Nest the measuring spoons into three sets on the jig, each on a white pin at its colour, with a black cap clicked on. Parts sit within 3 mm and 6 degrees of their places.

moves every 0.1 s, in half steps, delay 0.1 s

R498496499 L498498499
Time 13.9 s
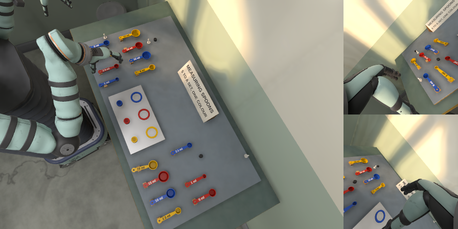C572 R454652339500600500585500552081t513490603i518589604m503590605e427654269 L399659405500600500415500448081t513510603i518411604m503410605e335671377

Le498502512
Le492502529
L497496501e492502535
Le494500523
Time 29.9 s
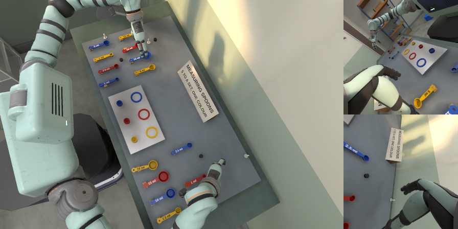C572 R557677243546587482535501594081t513490603i518589604m503590605e489654170 L480677378499600500459500591081t513510603i518411604m503410605e404653405

R496522499e504536499 L496522499e511548510
R495512496e506528502 L492512497501500498500e510540508
R495504496e506518502 L494506498e509526505
R493496495501500498500e504508501 L494498498e506506502
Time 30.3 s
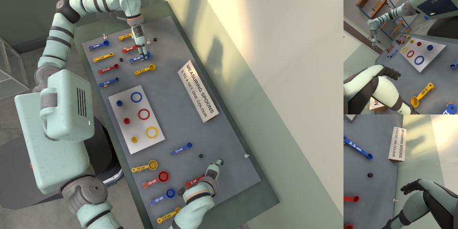C572 R557683243546587482535500594081t513490603i518589604m503590605e489661170 L480683378500600500459500591081t513510603i518411604m503410605e405664408

L496498499e506506500
L498500499
hold
hold
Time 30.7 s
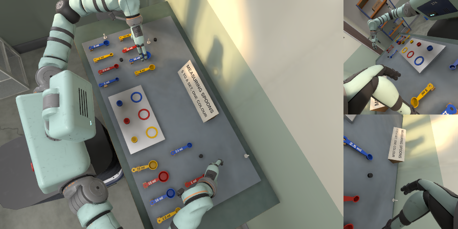C572 R557682242547587483535500594081t513490603i518589604m503590605e489661169 L480682377500600500459500591081t513510603i518411604m503410605e405664408

hold
Ri499500500m500493500
Ri497500500m500474495
Ri496500500m501455478
Ri496500500m502457461
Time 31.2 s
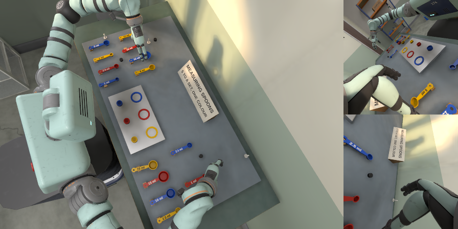C572 R557683242547587483535500594081t513490603i517589604m503580605e489661169 L480683378500600500459500591081t513510603i518411604m503410605e405664408

Rm500474464
Rm500491482
Rm501498494
Rm501500496
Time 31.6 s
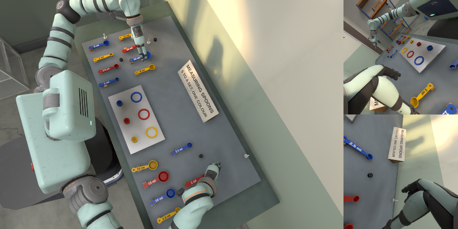C572 R557683242547587483535500594060t513489603i513588604m505537566e489661169 L480683378500600500459500591081t513510603i518411604m503410605e405664408

R500498500t500503501i500496501
R508500503t500508501i500491501m500500498
R519506507t500511501i500488501
R538512513500498500500t500512500i500492499
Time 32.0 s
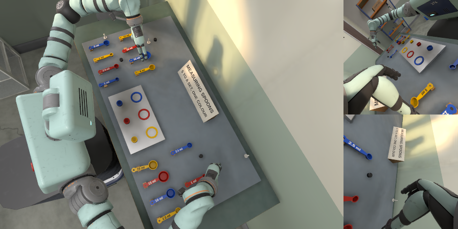C572 R558683243547587483535500594054t513492604i513582606m505537562e490662170 L480683378500600500459500591081t513510603i518411604m503410605e405664408

R555516524500496500500t500511500
R570520531500490500500t500512500i500495499
R579524535501486498500t500513500i500490500
R583526536501486498500t500511500i500488500
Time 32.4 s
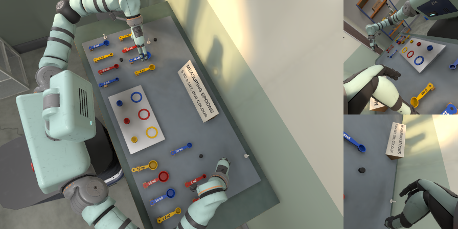C572 R570687248547587485531500595035t513507605i513572605m505537562e501672178 L480683378500600500459500591081t513510603i518411604m503410605e405664408

R585524537499484497500t500510500i500488500
R585524537499484497500t500508500i500495500
R583526534501486498500t500502500i500494500
R576530531501486498500t500503500
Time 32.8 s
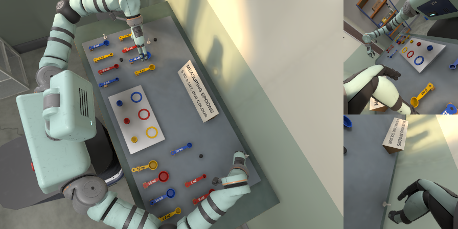C572 R589693256548587490519500598016t513519605i513559606m505537562e512678195 L480683378500600500459500591081t513510603i518411604m503410605e405664408

R565534527501488498500t500506498i500492498
R545538518t502522493i503478492m500500498
R524540509499498497500t500504499i500496499m500499500
R510530501t501511496i502489496m500500498
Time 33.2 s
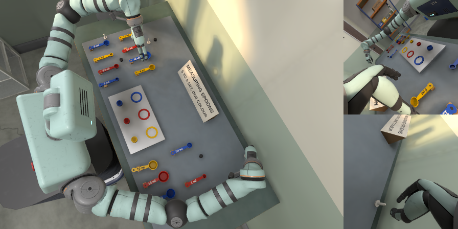C572 R602700263548587495511500599008t513524604i513553604m505537562e517679212 L480683378500600500459500591081t513510603i518411604m503410605e405664408

R501516498t499491503i498512504m500500501
R497506497
Rt499491503
hold
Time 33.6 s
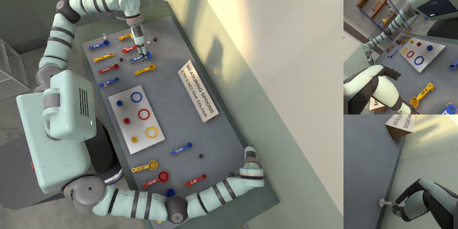C572 R605706263549587495510500599004t513528603i513551605m505537562e518681214 L480683378500600500459500591081t513510603i518411604m503410605e405664408

Ri500501500
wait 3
R497498497
hold
hold
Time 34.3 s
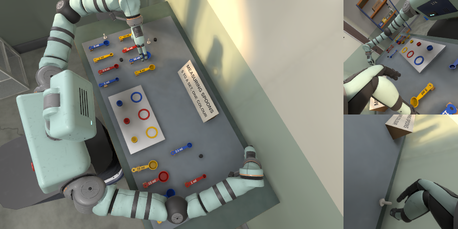C572 R605706263549587495510500599010t513523605i513555605m505537562e518682214 L480683378500600500459500591081t513510603i518411604m503410605e405664408

hold
R496504499
R496514499
R496518499
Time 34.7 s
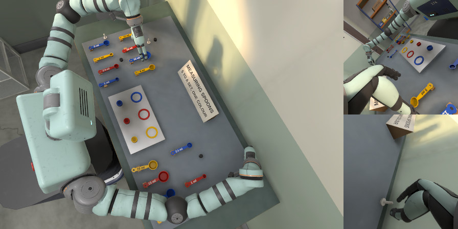C572 R605707263549587494510500599010t513523605i513555605m505537562e518682214 L480683378500600500459500591081t513510603i518411604m503410605e405664408

R496518499
R496514501
R496508501
hold
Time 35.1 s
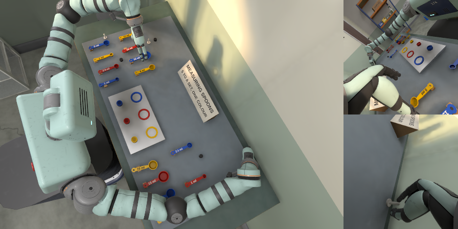C572 R605711263549587494510500599010t513523605i513555605m505537562e517684213 L480683378500600500459500591081t513510603i518411604m503410605e405664408

hold
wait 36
R497496501501500498500
R497494503
hold
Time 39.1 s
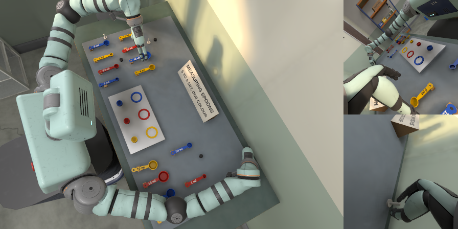C572 R605712263550587495510500599010t513523605i513555605m505537562e517685213 L480683378500600500459500591081t513510603i518411604m503410605e405664408

R496494501
hold
hold
hold
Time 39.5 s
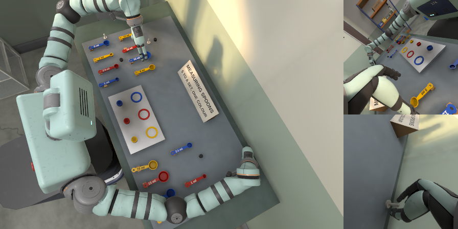C572 R605711264550587495510500599010t513523605i513555605m505537562e517685213 L480683378500600500459500591081t513510603i518411604m503410605e405664408

Rt500506500i500495500
hold
Ri500495500
Rt500505500i501494500
Rt500505500i501494500
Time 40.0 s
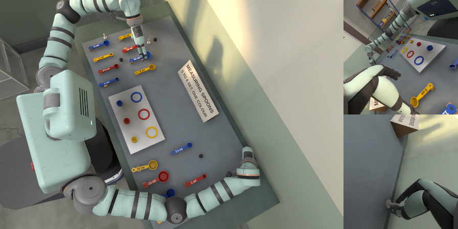C572 R605711264550587495510500599002t513529605i513550606m505537562e517685213 L480683378500600500459500591081t513510603i518411604m503410605e405664408

Rt500505500i501494500
Rt500501499i500497499
Rt501505498i501494498m500500499
Rt501507497i502492496m500500497
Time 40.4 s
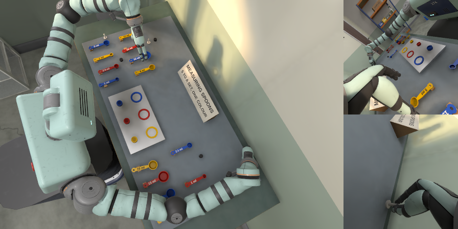C572 R605711264550587495510500599000t513531605i514547606m505537562e517685213 L480683378500600500459500591081t513510603i518411604m503410605e405664408

Rt501511497i501494498
R496490499t501512497i501493497m500500497
R496478499t501510498m500500497
R492458499500498500500i501491497
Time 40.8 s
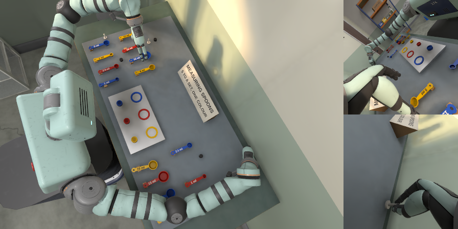C572 R605710264550587495510500599000t513532605i514546606m505537559e517684213 L480683378500600500459500591081t513510603i518411604m503410605e405664408

R484434503500496500500
R464426511500490500500m500500497
R437436522500480500500
R419454530500472500500
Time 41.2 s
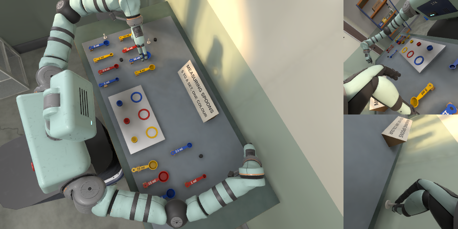C572 R599697266550587497504500600000t513532605i513546606m505537556e517679211 L480683378500600500459500591081t513510603i518411604m503410605e405664408

R409472533500466500500
R405484534497464501500
R401488533497462501500
R400490530499462502500
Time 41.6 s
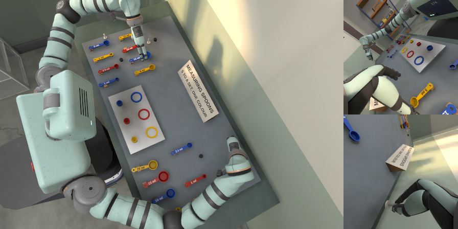C572 R582692272550586507483502598000t513532605i513546606m505537555e515678203 L480683378500600500459500591081t513510603i518411604m503410605e405664408

R401490526499462502500
R402488524500460500500
R401488522497460501500
R399488521497462501500
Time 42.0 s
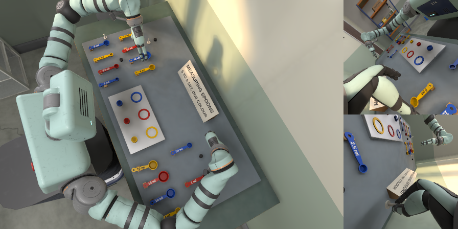C572 R558689280546586522452504588000t513532605i513546606m505537555e513679197 L480683378500600500459500591081t513510603i518411604m503410605e405664408

R400488519500462500500
R401490515500460500500
R402488512497460501500
R403488510497462501500
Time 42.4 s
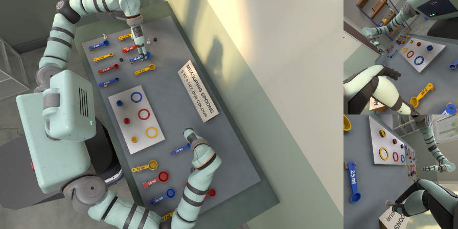C572 R539688283541586531432505573000t513532605i513546606m505537555e512679195 L480683378500600500459500591081t513510603i518411604m503410605e405664408

R403488510500462500500
R402488507500462500500
R403488504500462500500
R405488504500466500500
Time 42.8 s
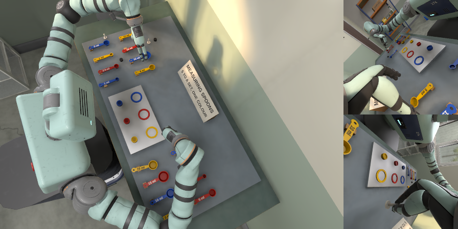C572 R515685286530586541413507548000t513532605i513546606m505537555e512678196 L480683378500600500459500591081t513510603i518411604m503410605e405664408

R410488508500474500500
R420490510499484502500e511510529
R437492509499492502500e511512529
R455496507
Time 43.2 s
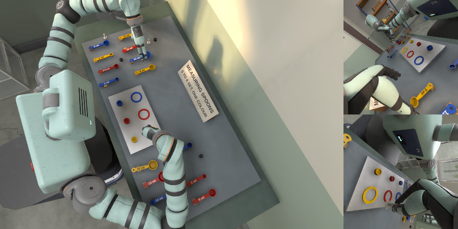C572 R497683287524586545406508534000t513532605i513546606m505537555e514679200 L480683378500600500459500591081t513510603i518411604m503410605e405664408

R475502504
R489502500
hold
R498498499
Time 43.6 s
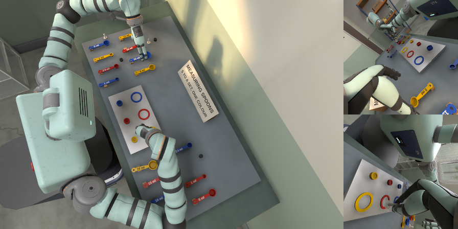C572 R492684288523586545406508533000t513532605i513546606m505537555e515680203 L480683378500600500459500591081t513510603i518411604m503410605e405664408

hold
R498498499
hold
B499500500
B490500500
B475501499
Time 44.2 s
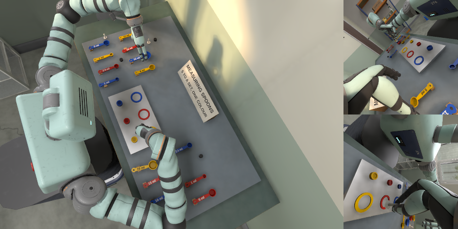C572 R492684288523586545406507533000t513532605i513546606m505537555e515680203 L480683378500600500459500591081t513510603i518411604m503410605e405664408

B463502499
B459502499
B465502499
B479501500
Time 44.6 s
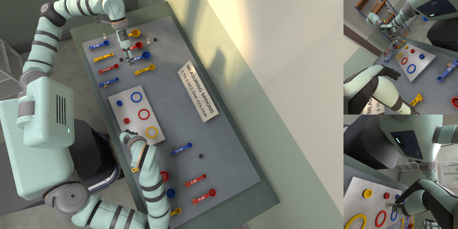C572 R476683282524586545406508533000t513532605i513546606m505537555e501680197 L464682371501600500459500591081t513510603i518411604m503410605e392664403

hold
hold
hold
hold
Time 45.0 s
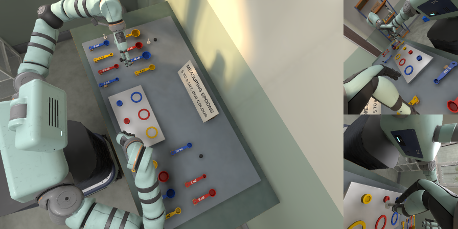C572 R475685281522587545406507533000t513532605i513546606m505537555e496681195 L463684371499600499459500591081t513510603i518411604m503410605e388665401

hold
hold
hold
hold
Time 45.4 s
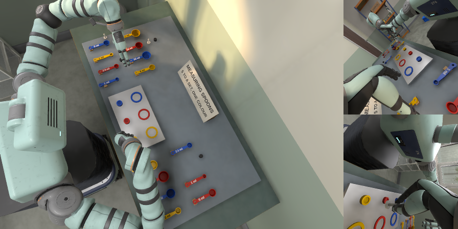C572 R474684281523586545406508533000t513532605i513546606m505537555e497680195 L462683370500600500459500591081t513510603i518411604m503410605e387664401

hold
hold
Lm500501500
Li499500500m500513500
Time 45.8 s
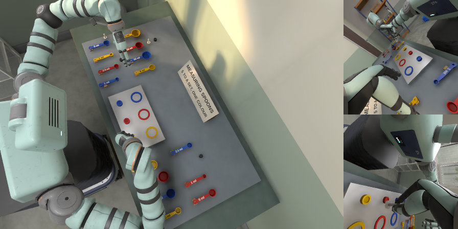C572 R474684281523586545406508533000t513532605i513546606m505537555e497680195 L462683370500600500459500591081t513510603i518411604m503410605e388664401

Li497500500m500540488
Li496500500m501546471
Li496500500m502536460
Lm502516469
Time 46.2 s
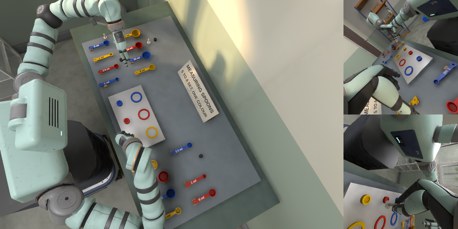C572 R474684281523586545406508533000t513532605i513546606m505537555e497680195 L462683370500600500459500591069t513510603i515411604m503448594e388664401

hold
hold
Lm500500498
R498504499 L501500503t500495501i500506501
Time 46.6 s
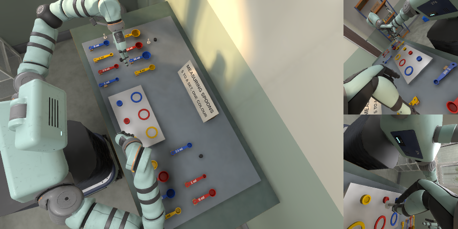C572 R474684281523586545406508533000t513532605i513546606m505537555e497680195 L462683370500600500459500591060t513510603i513412604m505463563e388664401

R498516499t502509497m500501499 L506502513t500489501i500511501
R498534499 L516506527500496500500t500488501i500512501
R500556500 L528512542500486500500t500487500i500508499
R500562500 L535516551500478500500t500488500i500508499
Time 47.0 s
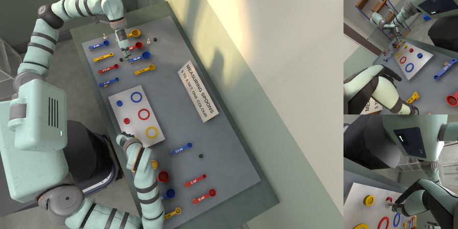C572 R474690281523586545406508533000t513532605i513546606m505538554e496683194 L465684375500600499456500590043t513499605i513425606m505463562e389665401

R500554500 L538516554503470499500t500488500i500510500
R498540499 L536514553503466499500t500488500i500512500
R497526497 L534514555501464498500t500490500i500512500
R497512497 L535516557501462498500t500492500i500506500
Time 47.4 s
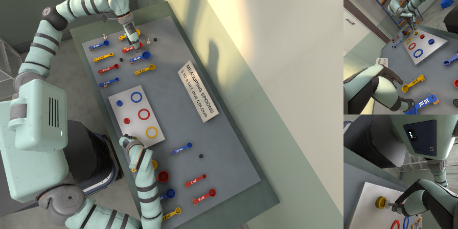C572 R475702281523586545406508533000t513532605i513546606m505538554e494689191 L473689387500600499437500578023t513485605i513437606m505463562e392667400

R498502499 L535516557502462501500t500493500i500506500
L532516558502464501500t500497500
L531516562503464499500i500502500
R499498497 L529516561503464499500t500496499i500506499m500500499
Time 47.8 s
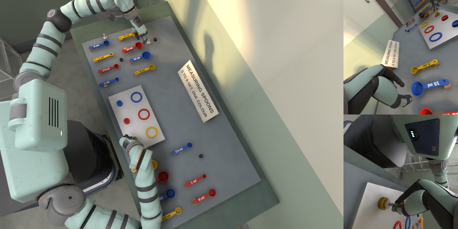C572 R475703281523586545406508533000t513532605i513546606m505538554e494690190 L481693401499600499418500557013t513479605i513444606m505463562e395669400

L526520558501466498500t500498500i500501500m500501500
L520528552501472498500t500497499i500504499
L516538540503482499500t499500500i500499500m500500501
L511536523503492499500
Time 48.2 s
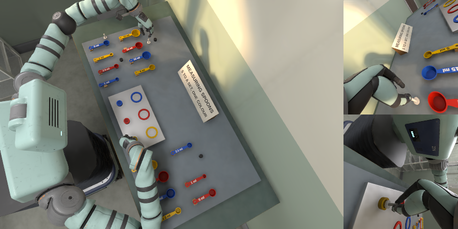C572 R475703281523586545406508533000t513532605i513546606m505538554e493690190 L487699413500600499407500538008t513476604i513447605m505464562e399671399

L504526508
L499512502
L499502497
hold
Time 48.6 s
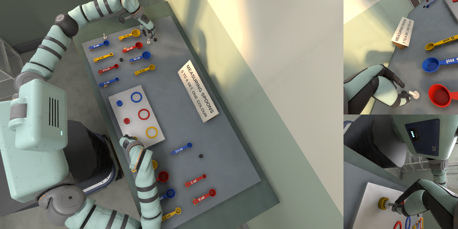C572 R475703281523586545406508533000t513532605i513546606m505538554e494690190 L488705416500600500407500536009t512476604i513446605m505463563e401674399

L497498497500498500500
hold
hold
Re501486498
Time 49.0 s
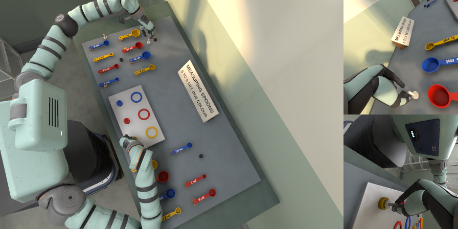C572 R475703281523586545406508533000t513532605i513546606m505538554e494690190 L488705415500600500406500535009t512476604i513446605m505463563e400674399

Re500458487
Re498438482
R498496499500498500500e495434483
Re494436487
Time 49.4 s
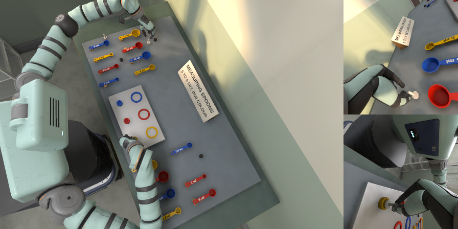C572 R475703281523586545406508533000t513532605i513546606m505538554e493682187 L488705415500600500406500535009t512476604i513446605m505463563e400674399

R499496497500500500500e493446489
Re497472497
hold
hold
